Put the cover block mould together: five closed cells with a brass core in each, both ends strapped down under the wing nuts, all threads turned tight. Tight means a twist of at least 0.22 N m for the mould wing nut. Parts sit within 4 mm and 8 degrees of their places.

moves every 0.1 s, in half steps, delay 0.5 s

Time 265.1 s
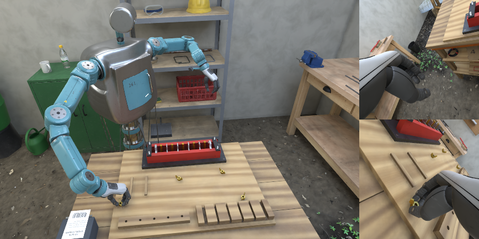C533 R432701409500600499591501541010t516533625i521558625m504556626e376617445 L545658581500600500418500558023t515472624i522434625m505433625e510609667

R576476561501518497500e500476496
R582478565501518497500t500506498i500497499m501496498
R584478566500518500500t500507498i500496499
R583478567500518500500
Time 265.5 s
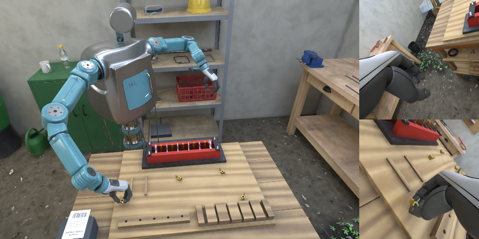C533 R435697411499600499592501539010t516533625i521558625m504556626e373615445 L545658581500600500418500558023t515472624i522434625m505433625e510609667

R583478567502520499500
R583478567502520499500e556472494
R583478567500520500500
R582478565500520500500
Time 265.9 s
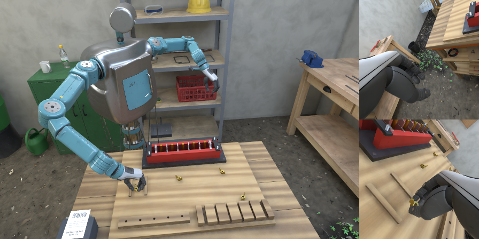C533 R453692425500600499596500526010t516533625i521558625m504556626e375609444 L545658581500600500418500558023t515472624i522434625m505434625e510609667

R582480565502520499500
R584480565502520499500
R584480565500520500500t501505499i499498499
R582478565500520500500e578502519
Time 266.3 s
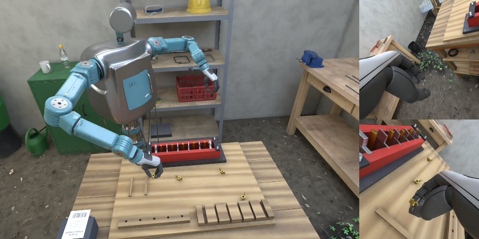C533 R470687439500600499599500513009t516533625i521558625m504556626e386604442 L545658581500600500418500558023t515472624i522434625m505434625e510609667

R582478565499520498500e580502525
R584478565499520498500t500506498m500497499e580504531
R582480565500520500500e581504538
R582478565502518499500e584502545
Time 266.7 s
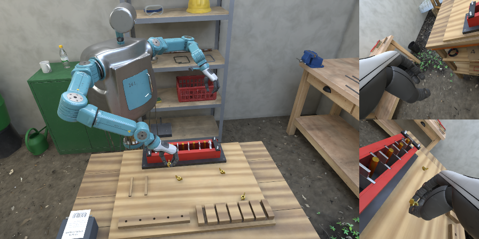C533 R486683451500600500600500501009t516533625i521558625m504556626e398602443 L545658581500600500418500558023t515472624i522434625m505434625e510609667

R583480567500518500500
R583484567500518500500
R583490567499520498500
R582496565499520498500e579512580
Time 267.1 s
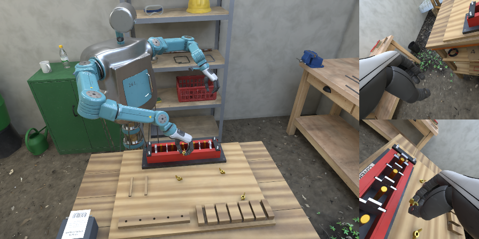C533 R503679465500600499599500487010t516532625i521558625m504556626e415602448 L545658581500600500418500558023t515472624i522434625m505434625e510608667

R578504563499518498500t499506499i500496499e574514588
R571512555500514500500t499507498m500496498e561518589
R552514541499510498500e544522573
R532512525499508498500e525524548
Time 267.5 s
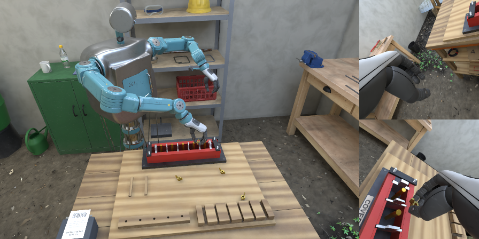C533 R523675481499600500596501472010t516533624i521558625m504556626e437604463 L545658581500600500418500558023t515472624i522434625m505434625e510608667

R515508511
Rt499505499i500497499m500497499
hold
hold
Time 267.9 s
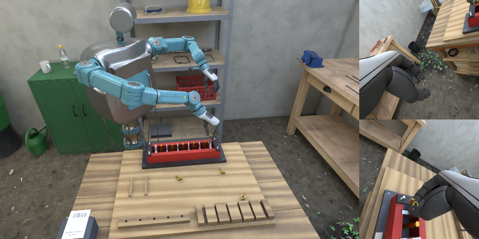C533 R539676493499600500592501460009t516533624i521558625m504556626e451608481 L545658581500600500418500558023t515472624i522434625m505434625e510609667

Ri500498499
hold
R499502498
hold
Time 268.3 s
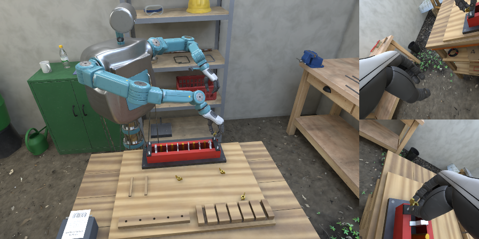C533 R542677495500600500591500458010t516532624i521558625m504556626e452610484 L545658581500600500418500558023t515472624i522434625m505434625e510609667

hold
R502500499
hold
hold
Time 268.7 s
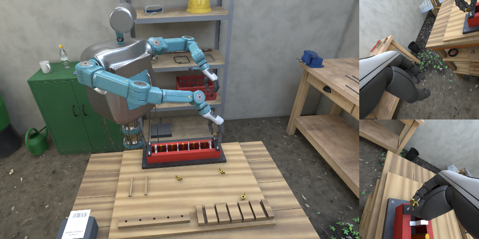C533 R542677495500600500591500458010t515532625i521558625m504556626e452610484 L545658581500600500418500558023t515472624i522434625m505434625e510609667

R500502500496500502500
R501506502493500503500
R501510502493500503500e504516516
R501514502494500502500e501520513
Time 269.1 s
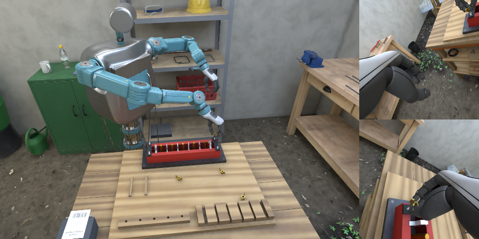C533 R542677495500600500591500458010t515532625i521558625m503556626e452610484 L545658581500600500418500558023t515472624i522434625m505434625e510609667

R499512498e500518506
R500510500e499514503
R500506500
hold
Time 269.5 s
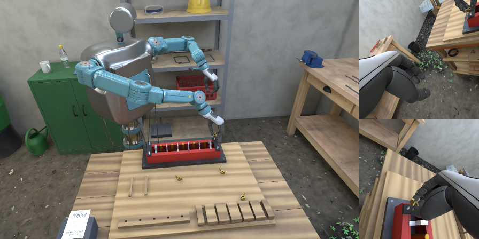C533 R542679495498600496591500458010t515532625i521558625m503556626e453611486 L545658581500600500418500558023t515472624i522434625m505433625e510609667

hold
R502504499
R502508499
hold
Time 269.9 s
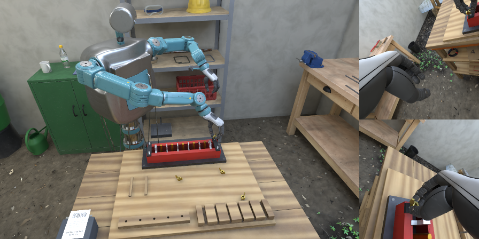C533 R542681495498600495591500458010t515532625i521558625m503556626e453614487 L545658581500600500418500558023t515472624i522434625m505434625e510609667

R500504500t501507498
Rt501508498
Ri500498500m501497499
Rt500506499e498510501
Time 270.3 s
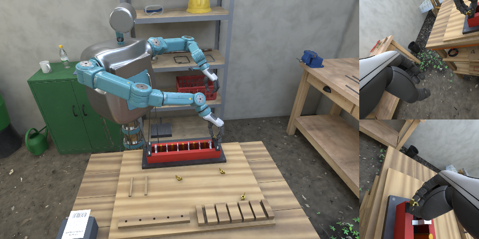C533 R542681495498600495591500458010t515532625i521557625m504556626e453615487 L545658581500600500418500558023t515472624i522434625m505434625e510609667

R502502499t500502500i500499500m500499500
Rt500499500i500501500m499500500
R500502500t500499500i500502500m499502500
Rt500499500i500503500m500503500
Rt500498500i500503500m500503500e498510501
R500496500t500495500i500506500m500507500
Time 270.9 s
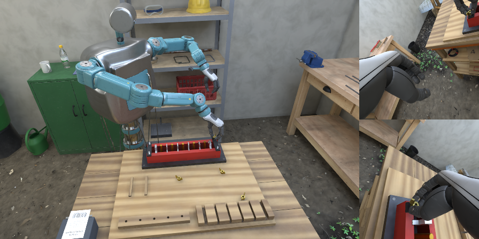C533 R542682495498600495591500458010t516532625i521557625m504556626e453616487 L545658581500600500418500558023t515472624i522434625m505433625e510609667

R500480500t500492499i500509500m500512499
R500462500t500495499m501510499
R500444500t500498499
R500434500i500502500
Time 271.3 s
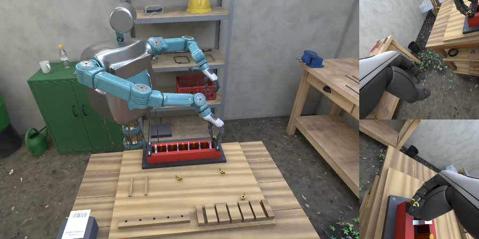C533 R542682495498600495591500458014t515530625i521560625m503558626e452617487 L545658581500600500418500558023t515472624i522434625m505433625e510609667

R500442500t500501500
R500462500
R500482500
hold
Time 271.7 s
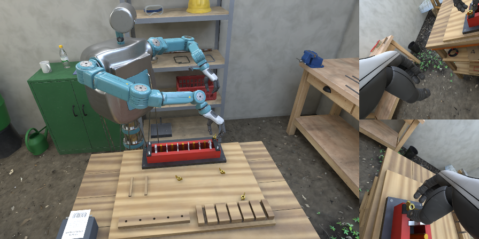C533 R542675495498600495591500458030t515523624i521568625m504569625e452614485 L545658581500600500418500558023t515472624i522434625m505434625e510609667

hold
hold
B500501499
B500504495
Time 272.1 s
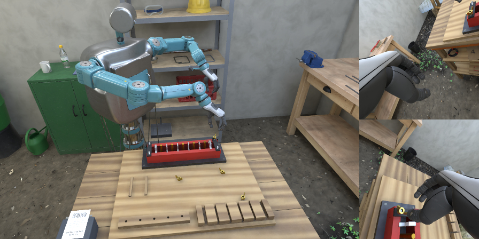C533 R542666495498600495591500458030t515524624i521569625m504570625e452610483 L545658581500600500418500558023t515472624i522434625m505434625e510609667

B500507489
B500511483
B500515478
B500519473
B500522468
B499525463
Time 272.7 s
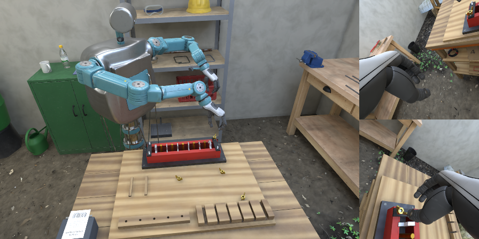C533 R542666495498600495590500457030t515524624i521569625m504570625e452610484 L545658580500600500419500558023t515472624i522434625m505433625e511609667

B499529457
B500532452
B501535448
B500538444
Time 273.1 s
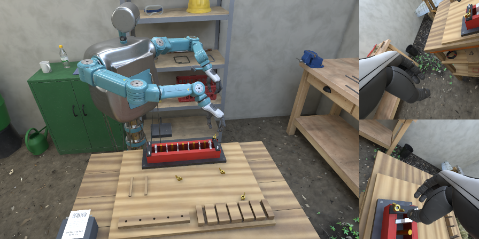C533 R540666491497600495587500451030t515524624i521569625m504570625e449610487 L549658576500600500423500564023t515472624i522434625m505434625e524609665

B500541440
B501543436
B501545433
B501548429
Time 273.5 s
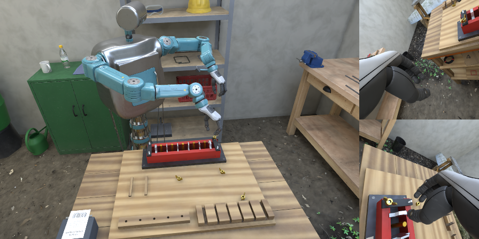C533 R535666485497600496579500439030t515524624i521569625m504570625e444610494 L556658568500600500433500574023t515472624i522434625m505434625e544609658

B501550426
B501552424
B501553422
B502554419
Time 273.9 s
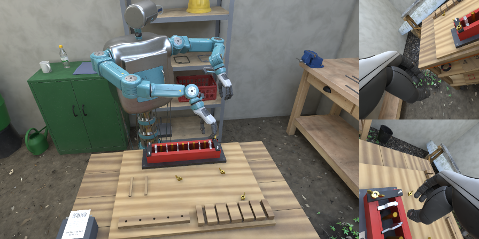C533 R528665477496600496567500425030t515524624i521569625m504570625e440610504 L564658555500600500448500585023t515472624i522434625m505434625e570609646

B502555417
B502557416
B502557416
B502557416
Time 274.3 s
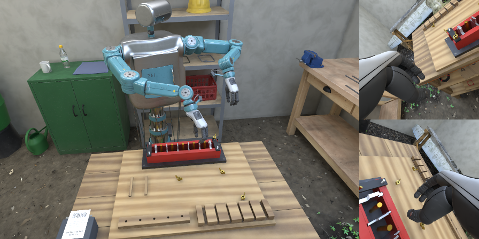C533 R518666471495600497550500414030t515524624i521569625m504570625e438610513 L569658540500600500466500594023t515472624i522434625m505434625e590609631

B502557416
B502557415
B502557416
B502556417
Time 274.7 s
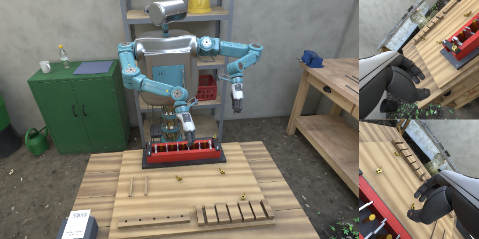C533 R505666466495600498527500404030t515524624i521569625m504570625e437610528 L571658520500600500491500600023t515472624i522434625m505433625e615609603

B502555419
B501554420
B501552422
B501551425
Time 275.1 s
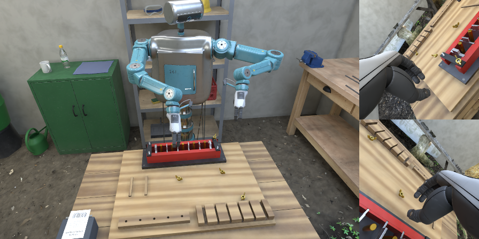C533 R489666465495600500498500400030t515524624i521569625m504570625e442610545 L568658498500600500520500598023t515472624i522434625m505433625e634609559

B501549428
B501547430
B501544434
B501542438
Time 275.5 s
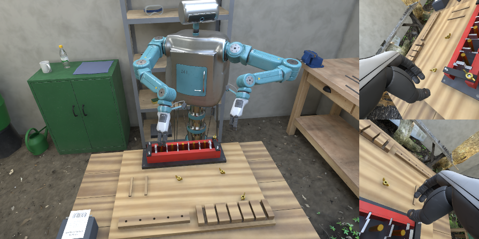C533 R477666467495600501476500403030t515524624i521569625m504570625e448610554 L561658482500600500541500591023t515472624i522434625m505433625e639609532

B500539442
B500537445
B500534450
B500531455
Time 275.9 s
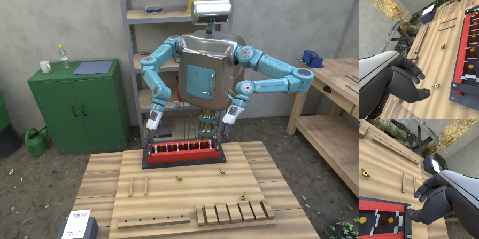C533 R465666472495600502455500411030t515524624i521569625m504570625e456610563 L551658467500600500560500580023t515472624i522434625m505434625e638609499

B500527460
B500523464
B500520470
B499517475
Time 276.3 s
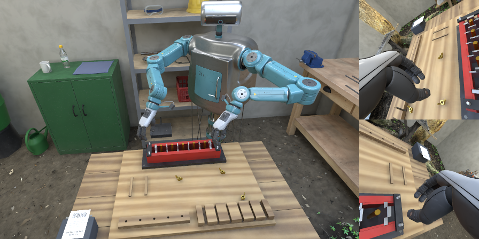C533 R457666478496600503440500420030t515524624i521569625m504570625e464610569 L540658458500600500574500567023t515472624i522434625m505433625e631609473

B499513481
B500509486
B500506492
hold
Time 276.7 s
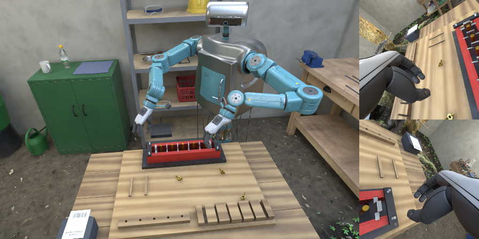C533 R451666483496600504430500429030t515524624i521569625m504570625e470610572 L531658452500600500582500558023t515472624i522434625m505433625e624609456

hold
hold
hold
hold
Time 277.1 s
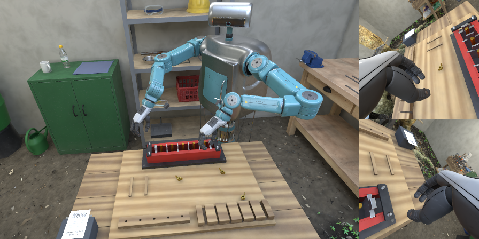C533 R449666486496600504426500433030t515524624i521569625m504570625e474610574 L527658450500600500585500552023t515472624i522434625m505434625e620609448

hold
hold
R500500504 L497502499
R498498520 L486514497500494500500t500504500i500496500m500496500
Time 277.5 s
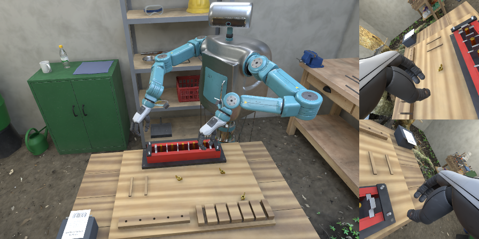C533 R449666486496600504425500433030t515524624i521569625m504570625e474610574 L527658450500600500585500552023t515472624i522434625m505433625e620609447

R496496541500502500500 L472530495500486500500
R490494565499504498500 L455550491500478500500t500504500
R490492584499506498500 L442564485500474500500
R489492598499508498500 L433572485500470500500
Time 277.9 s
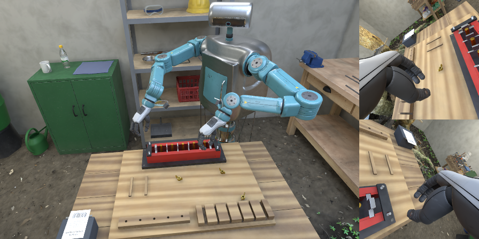C533 R449666486496600504425500433030t515524624i521569625m504570625e474610574 L527658450500600500585500552023t515472624i522434625m505434625e620609447

R491492602499508498500e459490598 L431574486500468500500
R489490602499506498500e466488599 L430576484498466501500
R489490602499506498500e473490600 L430576484498466501500
R490492604498506496500e481494599 L435572486498470501500
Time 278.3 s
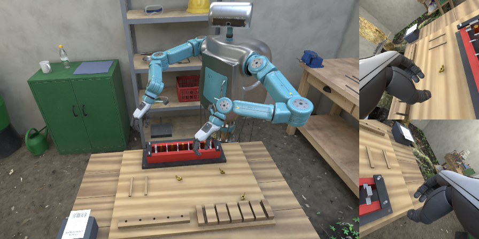C533 R448665496497600504424500435030t515524624i521569625m504570625e468609582 L519666448500600500579500562031t515476625i522430625m504430625e613616447

R490492604499506498500e489494602 L443564487498474501500
R490490604499508498500e496492599 L461550490498482501500
R490492604501508497500e503492601 L478534494498490501500
R489492602501506497500e510490602 L491518495
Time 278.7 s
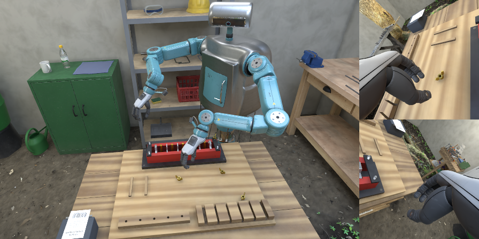C533 R446662518497600502421499439030t515524624i521569625m504570625e460608602 L505682445500600501562499578032t515477624i522430625m504430625e595631450

R490492600499506498500e518488599 L497506499500498500500
R492492594499506498500
R493492586499506498500
R494494563
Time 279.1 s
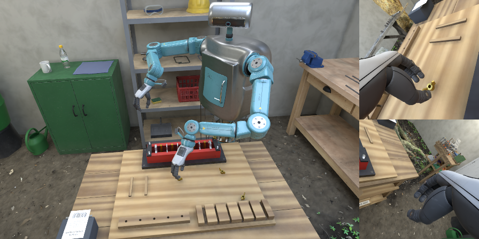C533 R444660542498600501417499444030t515524624i521569625m504570625e457606629 L494695443500600500548500588032t515477624i522430625m504430625e579640457

R495496539501502497500
R497498519
hold
hold
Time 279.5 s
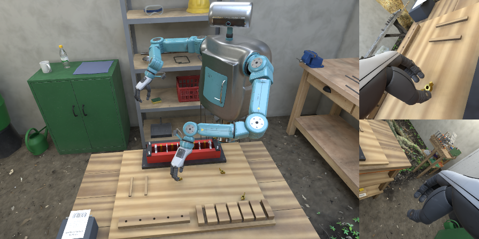C533 R442659562499600500415499447030t515524624i521569625m504570625e462604649 L494695443500600500547500588032t515477624i522430625m504430625e579640457

hold
L500510500t500494500i500505500m500505500
L500522500500502500500
L500528500t500494500i500505500m500505500
